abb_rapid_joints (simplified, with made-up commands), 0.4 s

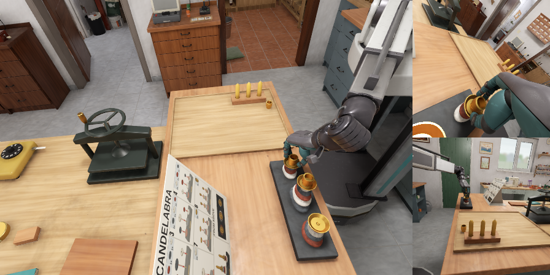R joints -63 83 157 -33 -98 113, 416 489 916, -1 0 -100, 63 -77 0, 35, tips 16 22 122, 24 72 123, 6 71 122, -8 29 67, -17 31 58. Torso joints 697. Base. Camera 579 987 1532, 17 -67 -72, -98 -15 -9
MoveAbsJ [-63.1,82.8,156.6,-33.4,-98.1,113.3], v10, fine, tool0;
g_MoveTo 34.7;
Set_thumb [15.5,21.8,122.0];
Set_index [23.8,72.2,123.4];
Set_middle [6.1,70.8,122.3];
Set_ring [-7.9,29.0,66.8];
Set_little [-17.4,31.0,58.4];
Set_torso [697.2];
Set_base [0.0,0.0,0.0];

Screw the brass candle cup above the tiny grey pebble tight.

MoveAbsJ [-61.9,81.6,66.8,-35.8,-68.4,74.7], v1000, fine, tool0;
g_MoveTo 38.3;
Set_thumb [15.6,21.0,122.2];
Set_index [23.8,75.2,123.4];
Set_middle [6.1,73.8,123.3];
Set_ring [-8.5,30.9,74.0];
Set_little [-17.7,32.6,67.3];
Set_base [0.1,-0.2,0.0];
